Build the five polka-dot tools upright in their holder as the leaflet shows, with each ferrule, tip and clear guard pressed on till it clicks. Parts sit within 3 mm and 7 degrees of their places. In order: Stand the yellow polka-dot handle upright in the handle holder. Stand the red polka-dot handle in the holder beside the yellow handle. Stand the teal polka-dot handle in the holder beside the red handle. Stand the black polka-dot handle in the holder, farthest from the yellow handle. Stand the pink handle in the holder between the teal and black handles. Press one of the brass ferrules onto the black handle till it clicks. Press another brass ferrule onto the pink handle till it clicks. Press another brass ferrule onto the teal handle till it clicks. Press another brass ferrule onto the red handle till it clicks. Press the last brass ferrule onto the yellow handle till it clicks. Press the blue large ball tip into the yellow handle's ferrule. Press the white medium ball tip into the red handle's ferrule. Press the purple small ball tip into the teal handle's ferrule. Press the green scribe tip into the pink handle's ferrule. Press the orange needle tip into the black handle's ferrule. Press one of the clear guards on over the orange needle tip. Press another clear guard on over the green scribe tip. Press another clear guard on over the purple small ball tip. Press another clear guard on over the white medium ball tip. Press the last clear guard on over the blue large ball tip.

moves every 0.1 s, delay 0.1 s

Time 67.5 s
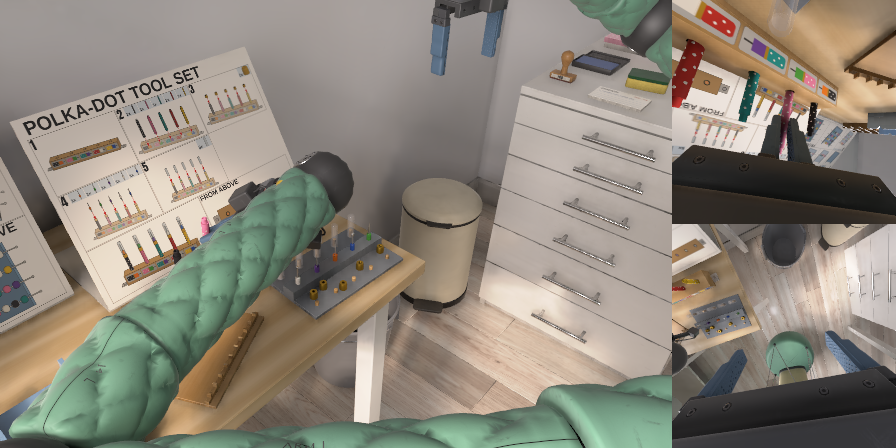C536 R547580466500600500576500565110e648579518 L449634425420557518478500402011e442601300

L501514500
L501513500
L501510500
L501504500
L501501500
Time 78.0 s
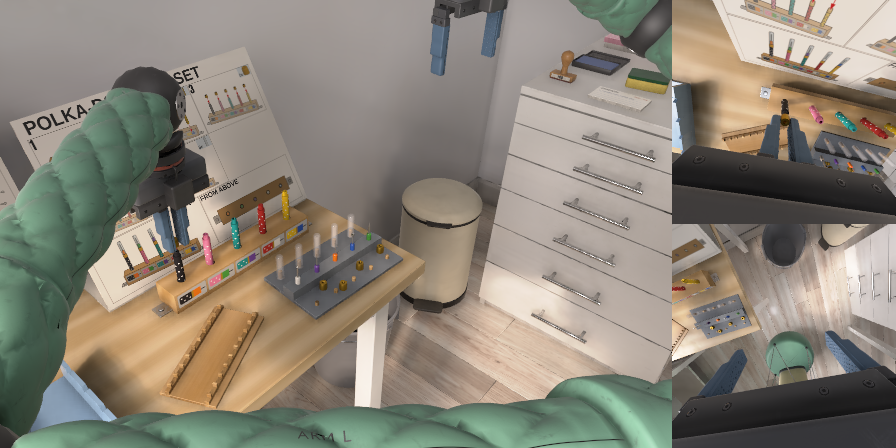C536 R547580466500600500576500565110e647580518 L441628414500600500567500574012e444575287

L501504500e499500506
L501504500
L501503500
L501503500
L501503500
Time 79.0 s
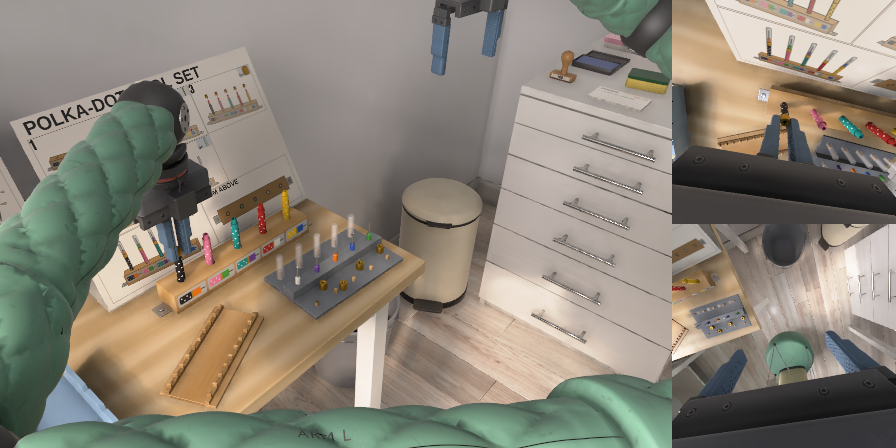C536 R547580466500600500576500565110e648580518 L441632414500600500567500574012e444576287

hold
L502500500
L502499500500500500514
L502498500500500501509
hold
L502498500500500500500
L501497500
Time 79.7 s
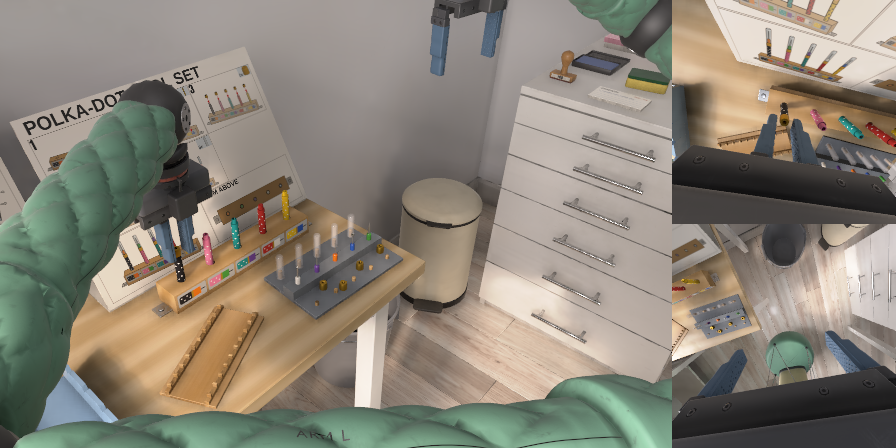C536 R547580466500600500576500565110e647580518 L441632414499600500567501574021e444576287

L501491499
L504485499
L513482501
L525484502500499500500
L539490503500497500500e499495510
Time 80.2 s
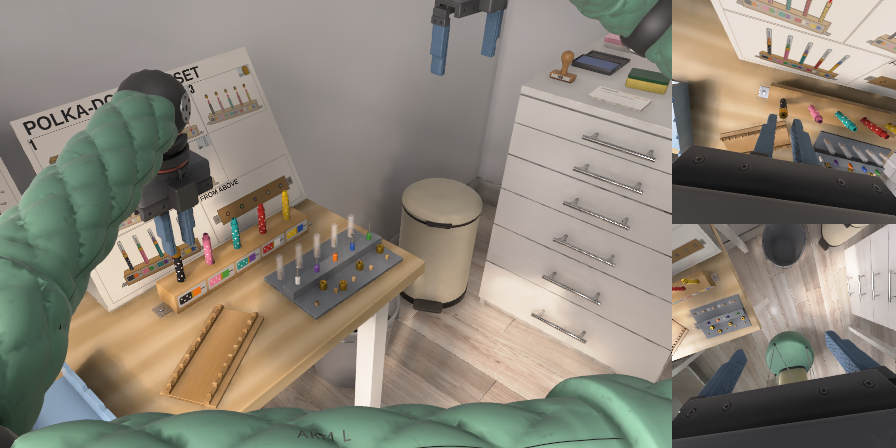C536 R547580466500600500576500565110e648580518 L443628414499600501567500574021e444575287

L548495503500496500500e499495511
L554497504500496500500e499494516
L555499504500496500500
L555499504500496499500
L555500504500497499500
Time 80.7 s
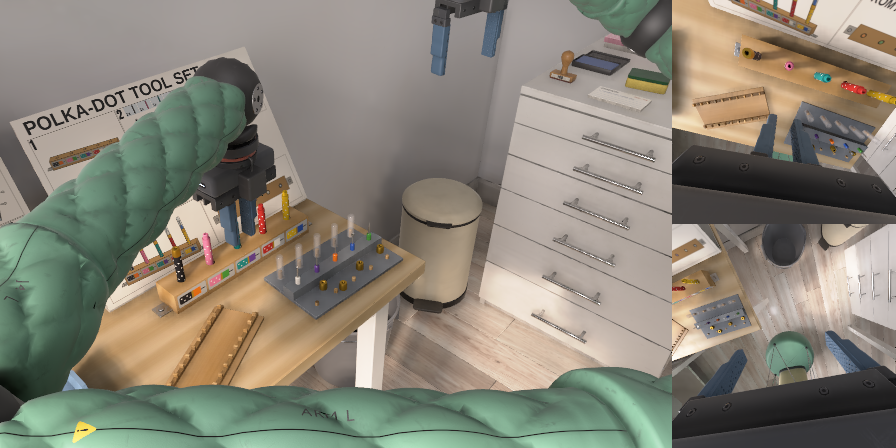C536 R547580466500600500576500565110e648580518 L467626416499600501562500578021e444571291

L554502504500497499500e498497523
L549507503e499497525
L538516502
L526524502500499500500
L513523501
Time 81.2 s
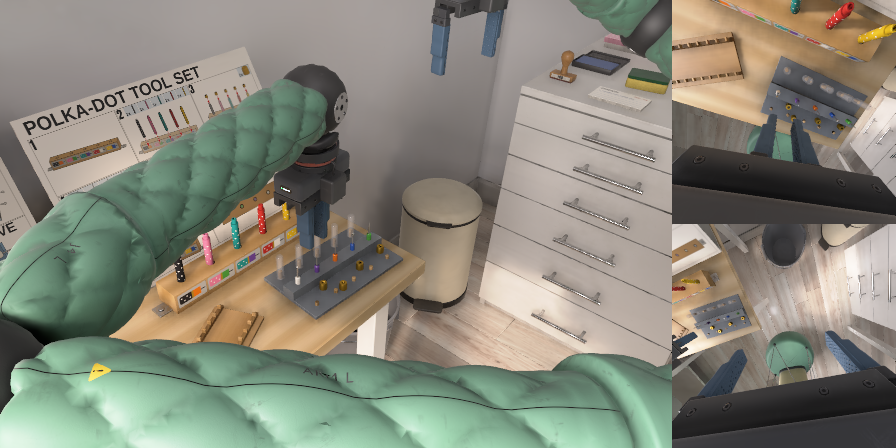C536 R547580466500600500576500565110e647579518 L492629417499600500559500581021e444570300

L505516500
L502507499
hold
L501498500
hold
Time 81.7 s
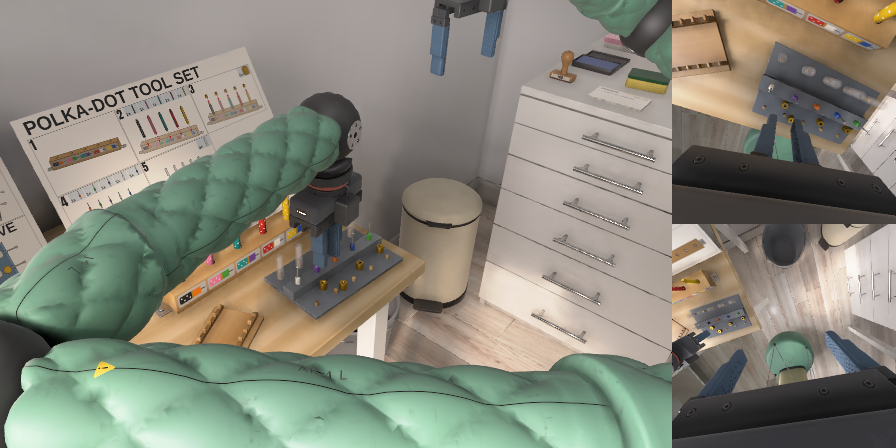C536 R547580466500600500576500565110e647579518 L495637417499600500558500581021e443573302

hold
hold
L501504500499501500500
L501510500
L501518500
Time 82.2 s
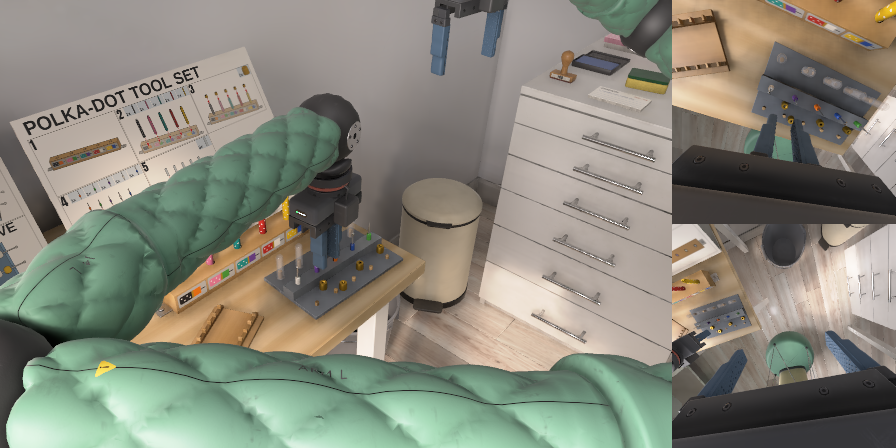C536 R547580466500600500576500565110e647579518 L495639417500600500559500581021e443574303

L501521500
L502520500e499510507
L502516500e499506505
L502513500
L501511499
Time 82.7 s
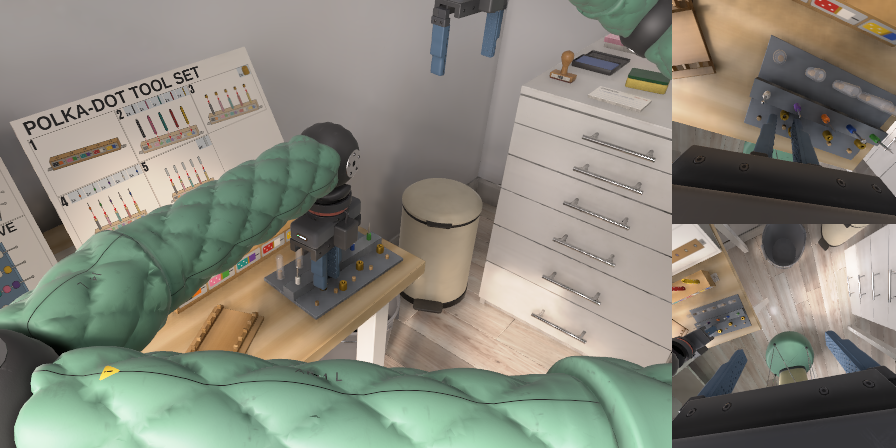C536 R547580466500600500576500565110e647580518 L495649417500600500559501581021e443577304

L501507500
L501503500
hold
hold
L501498500500500500479
hold
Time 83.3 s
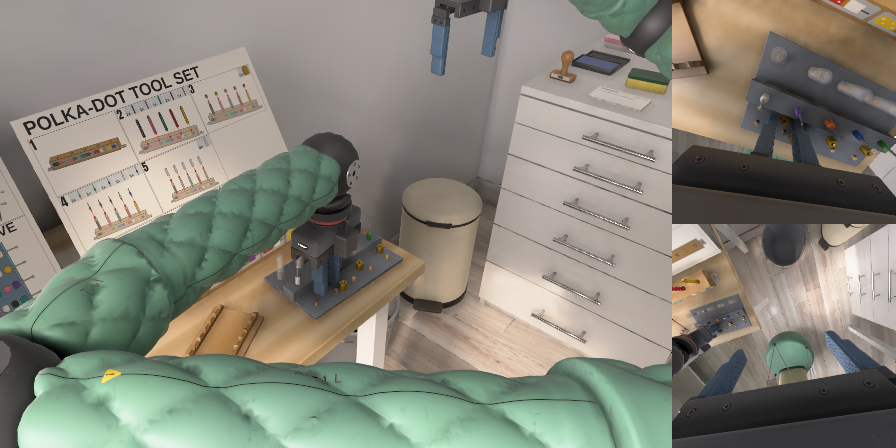C536 R547580466500600500576500565110e647580518 L495652417500600500559501581021e442579304

hold
hold
L501498500
L501493500
L501486500
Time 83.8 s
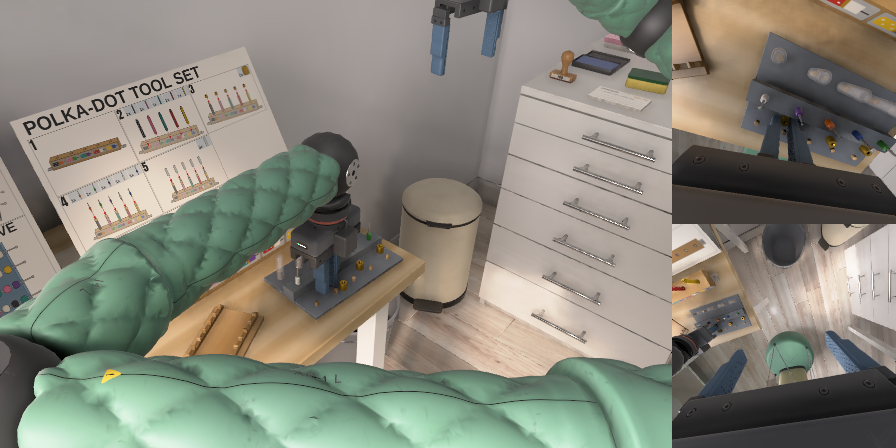C536 R547580466500600500576500565110e647580518 L495651417500600500559500581012e442579304

L501479500
L501472499
L501461500500501500500e502484502
L500453500500502500500e502481500
L495452501500503500500e502483499
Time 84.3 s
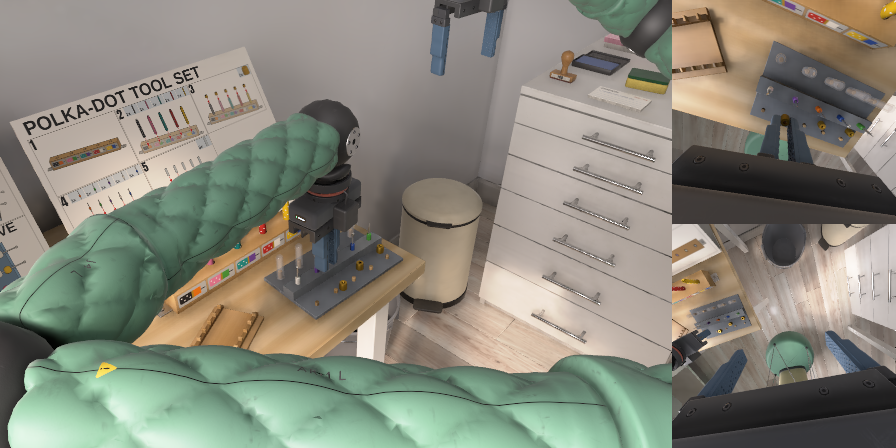C536 R547580466500600500576500565110e647580518 L494638417500600500560500580012e443574303

L488458502500503500500e502487498
L473470503499503500500
L459478505499503500500
L450489505500503500500
L448496505500504500500
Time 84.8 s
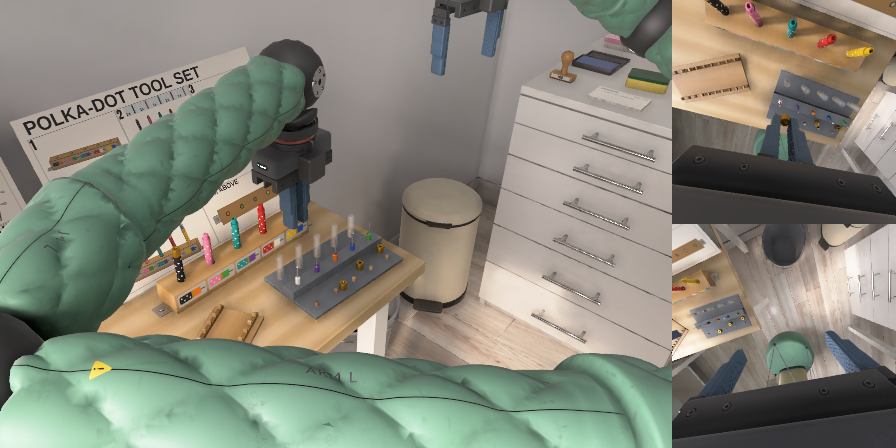C536 R547580466500600500576500565110e647580518 L481621419501600499564500577012e444568299

L447499506e499504499
L448499507500503501500e499503502
L455502506e499504505
L465506505
L479509505
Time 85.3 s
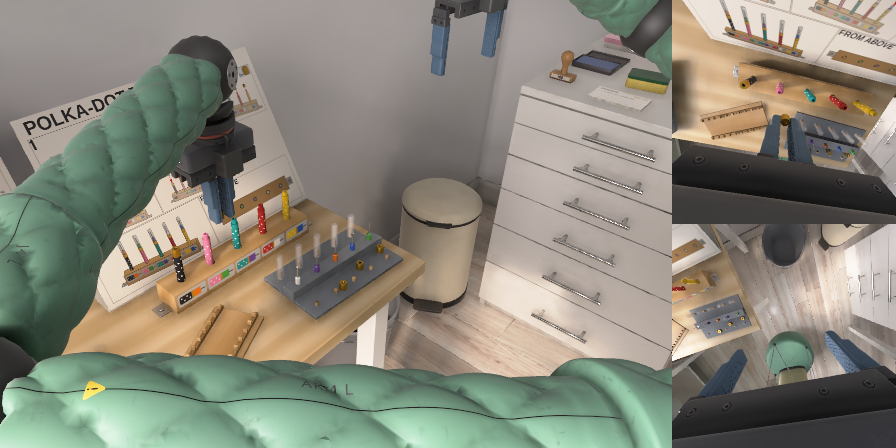C536 R547580466500600500576500565110e647580518 L455622423501600499568500573012e444570297

L490510504
L497507502
hold
hold
hold
hold
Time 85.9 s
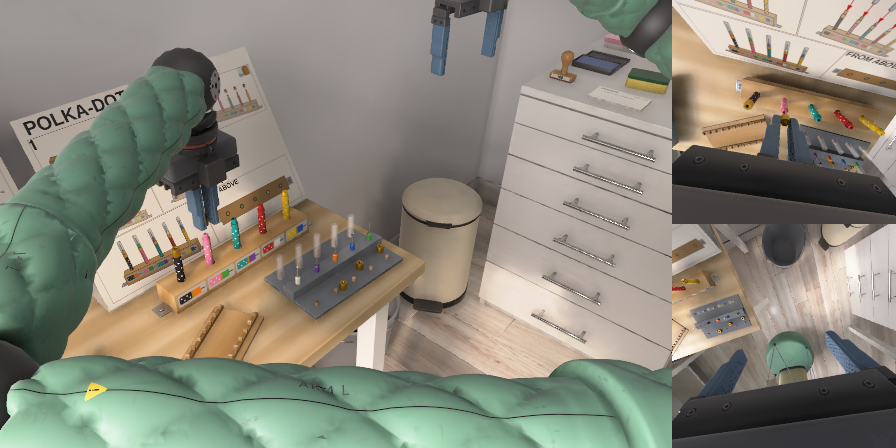C536 R547580466500600500576500565110e647580518 L450626424500600499568500573012e443572298

L501499500
L501501500
L501503499
L502504499501500500500
L502504500
L501503500
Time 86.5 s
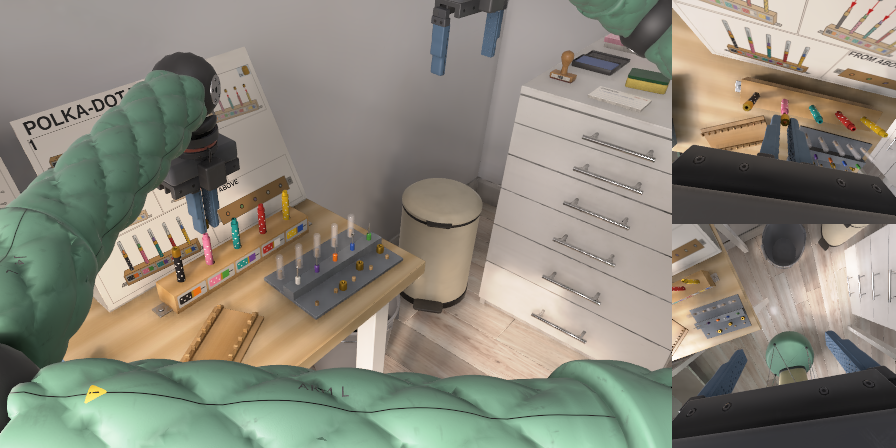C536 R547580466500600500576500565110e647580518 L450627424500600500568500573012e443573297

L501503500
L501504500500500501500
L501504500
L501504499
L501503499
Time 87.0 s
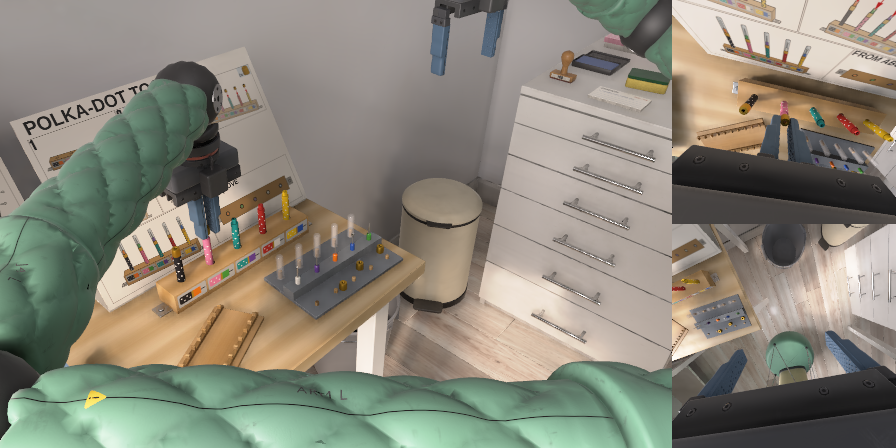C536 R547580466500600500576500565110e647580518 L450630424500600500568500573012e443574297

L501503500
L501503500
L501503500
L502503500
hold
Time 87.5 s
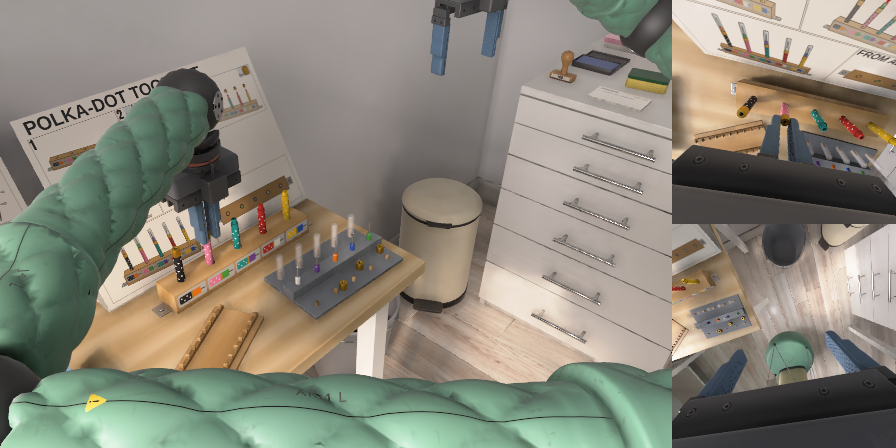C536 R547580466500600500576500565110e647580518 L450632424500600500568500573012e443575297

L501502499
hold
hold
hold
L502500500500500500500
L502498500500500500514
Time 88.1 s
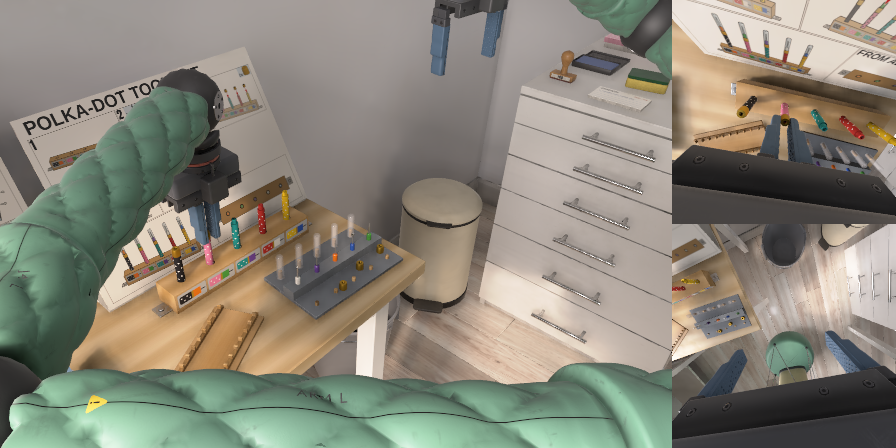C536 R547580466500600500576500565110e647580518 L450632424499600501568500573012e443575297

L502498500500500501509
hold
hold
hold
hold
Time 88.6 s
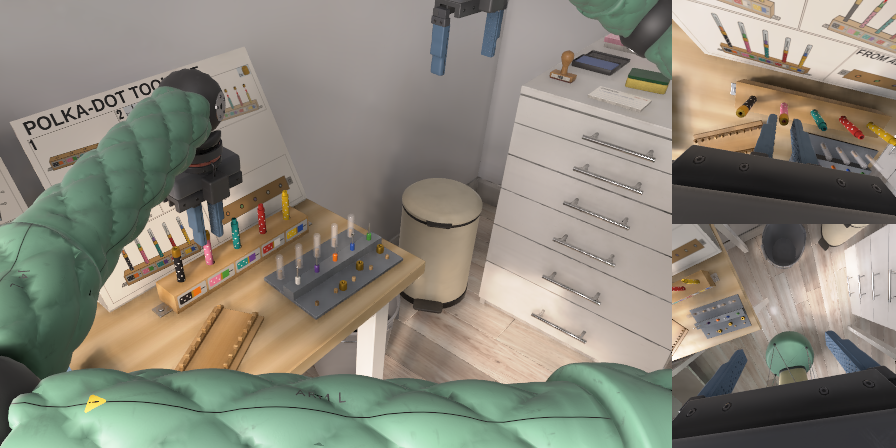C536 R547580466500600500576500565110e647580518 L450632424499600501568501573021e443575297

L501497500
L501491500500499500500e500496505
L503485500500497500500e500494504
L509483499500493500500e500495504
L516486498500490500500e500497505
L520490498500487500500e500497505
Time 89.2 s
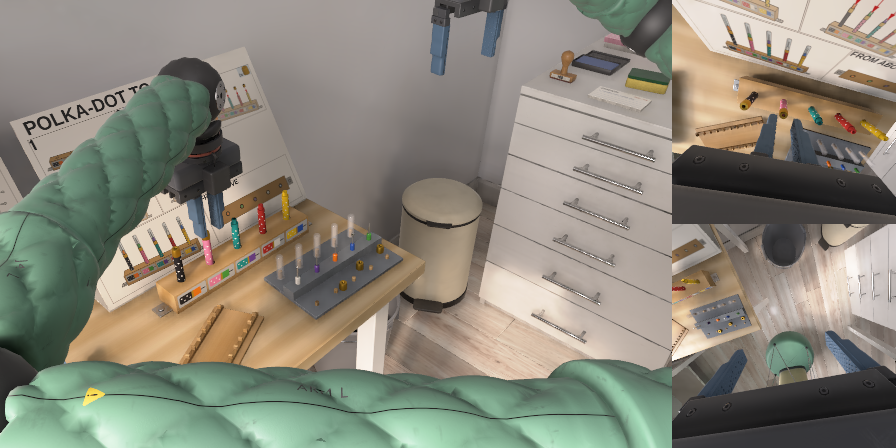C536 R547580466500600500576500565110e648579518 L451628424499600501564500577021e443573297

L521494498500484500500e500498506
L521497498500481499500e500498507
L521498498500481499500
L521498498500481500500
L521498498500481500500
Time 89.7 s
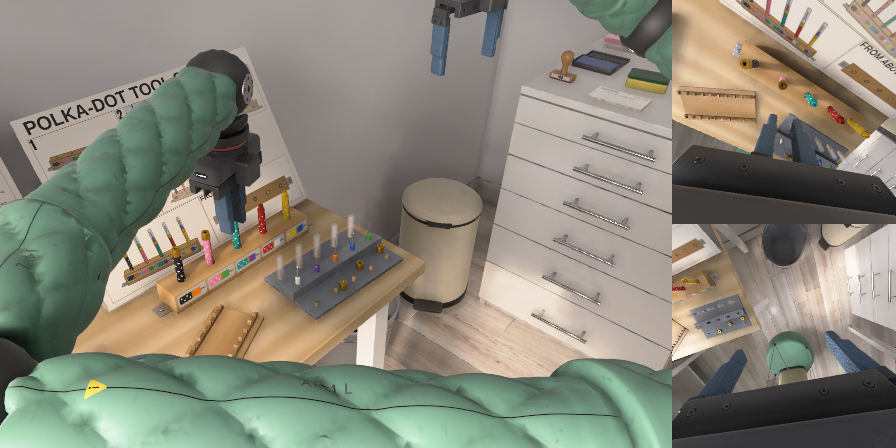C536 R547580466500600500576500565110e647580518 L461626423499600500540500592021e444570297

L520498498500481500500
L520498498500482500500
L521499498500481500500
L521499498500481500500e500496508
L521498498500481500500
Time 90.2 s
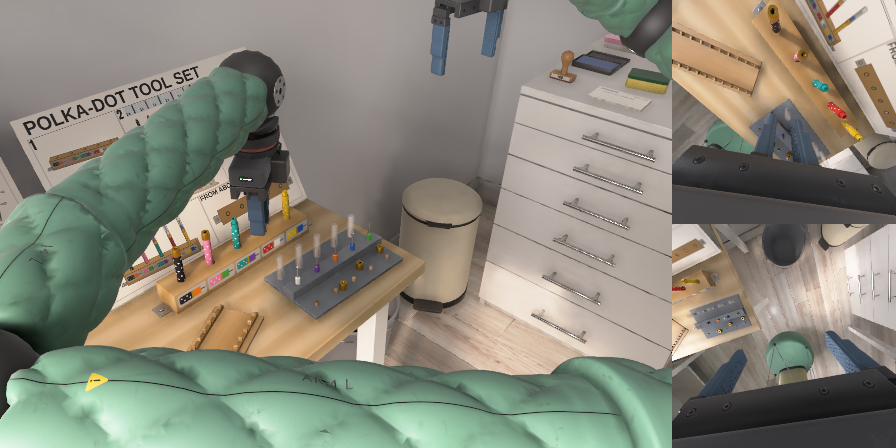C536 R547580466500600500576500565110e647580518 L471626421499600500506500600021e444570298

L521498498500481500500
L520499498500481499500
L520499498501482499500
L520498497501482500500
L521498497500481500500
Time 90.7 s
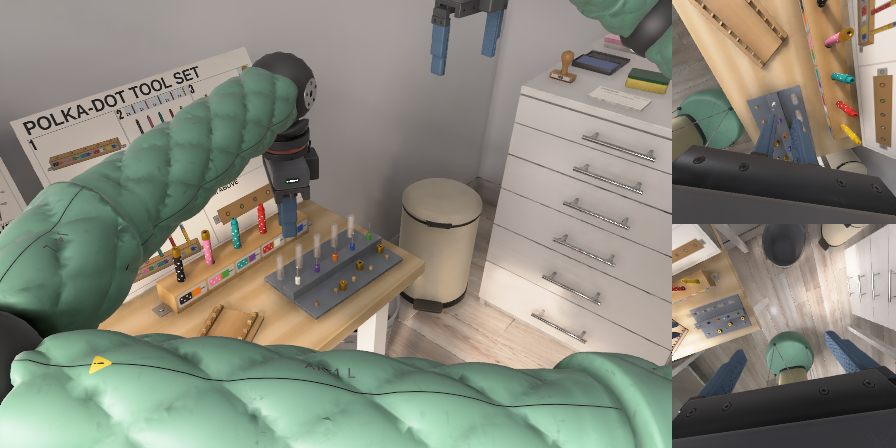C536 R547580466500600500576500565110e647580518 L481626420500600500472500596021e444568300

L522498498500481500500e500496510
L523499498500482499500e501494511
L526502498500484500500e500497512
L529507497500486500500e499502513
L527517497500492500500e498507513
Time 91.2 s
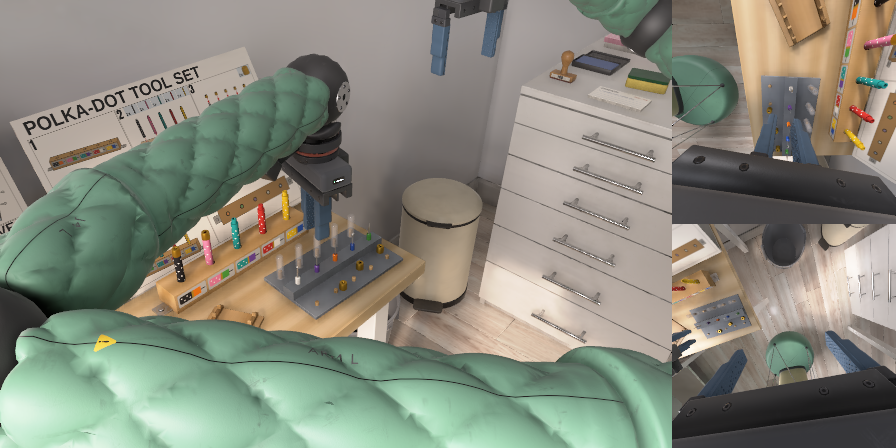C536 R547580466500600500576500565110e647580518 L492626419500600500443499582021e444565303

L521523498e498510513
L513522499e498511511
L506516499e499509509
L503508499
hold
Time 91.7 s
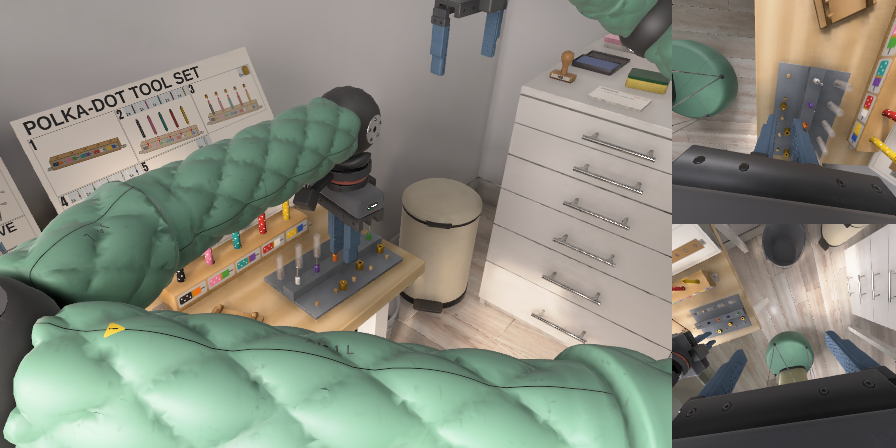C536 R547580466500600500576500565110e647580518 L501636418500600500437500578021e444569307

hold
hold
hold
L501504500500499500500
L501510500
L501518500
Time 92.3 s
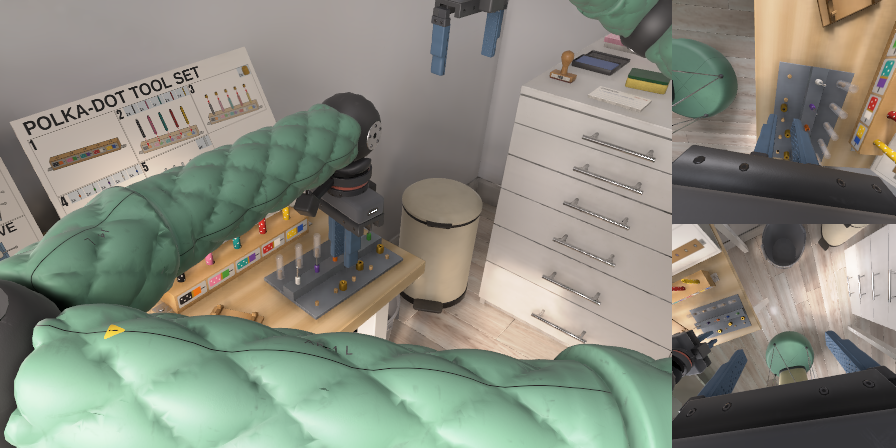C536 R547580466500600500576500565110e647579518 L501639418500600500437500577021e444569307

L501522500
L501520500500500500500
L502515500
L502512500
L501511500e500506507
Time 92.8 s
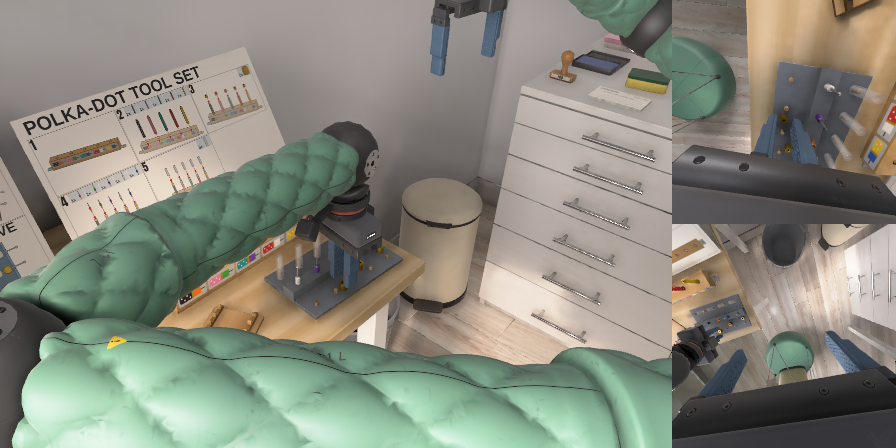C536 R547580466500600500576500565110e647579518 L501649418500600500437500577021e443574308

L501507500e500504506
L501503500e500502505
L501499500500500500500
hold
hold
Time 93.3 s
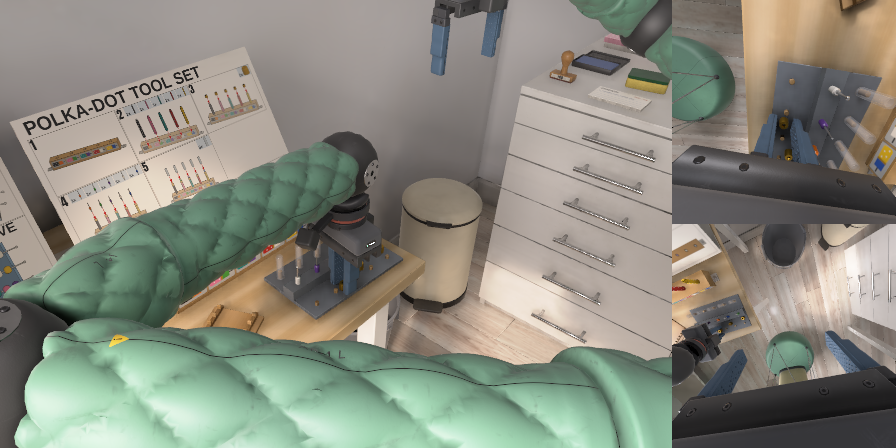C536 R547580466500600500576500565110e647579518 L501652418500600500437500577021e443575309

L501499500500500500479
hold
hold
hold
L502497500
L502492500
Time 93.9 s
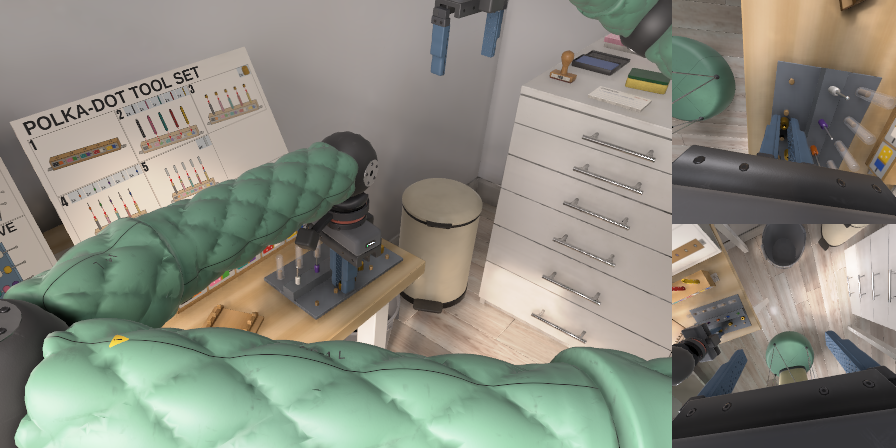C536 R547580466500600500576500565110e647579518 L501652418500600500437500577012e443575309

L501486500
L501479499500502500500
L501473499500505500500
L501469500500510500500
L501467500500514500500e502488501
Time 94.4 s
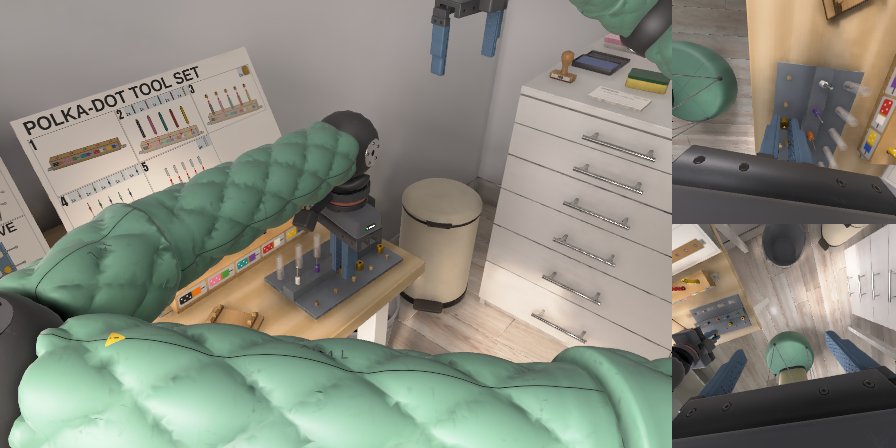C536 R547580466500600500576500565110e647579518 L501642418500600500441500580012e443572307

L501469500500517500500e502488501
L501472500500519500500e502491503
L499475501499520500500
L495476502500519500500
L491479504500519500500
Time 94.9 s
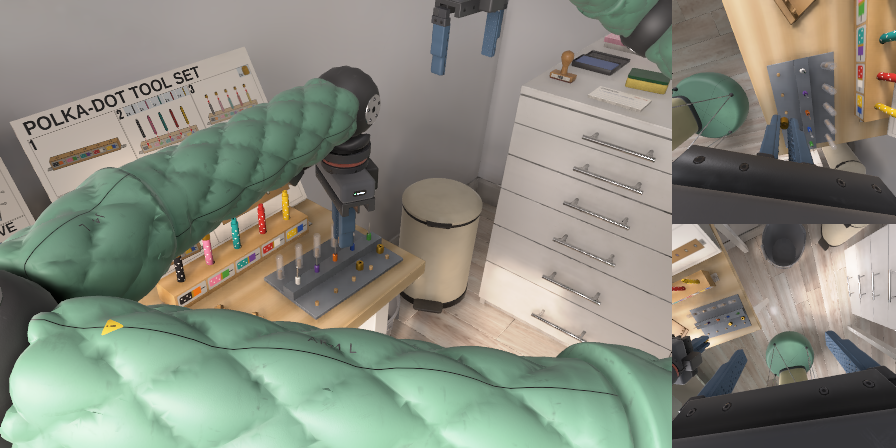C536 R547580466500600500576500565110e647579518 L501628418500600500469500595012e444566306

L486481506500519501500
L483487506500519501500
L481490507500519500500
L480493507500519500500e500501503
L479495508500519500500
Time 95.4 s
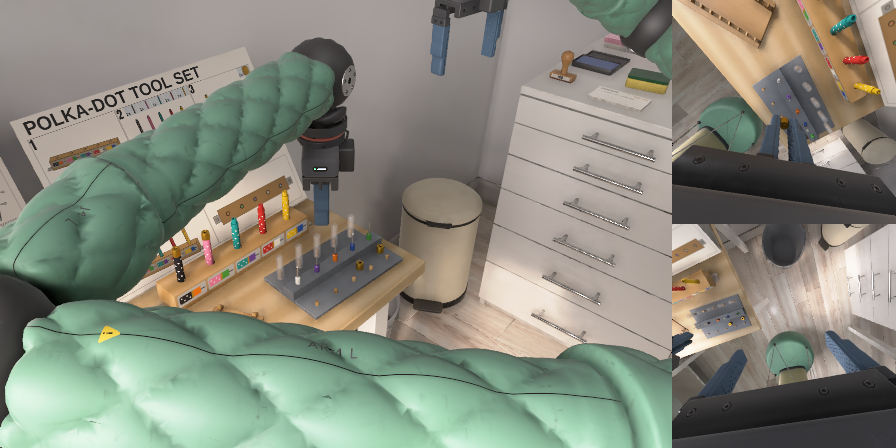C536 R547580466500600500576500565110e647579518 L492621422501600500503500600012e444566305

L479497508500519501500
L479498508500519501500
L479499508500519500500
L479499508500519500500
L478499508500519500500
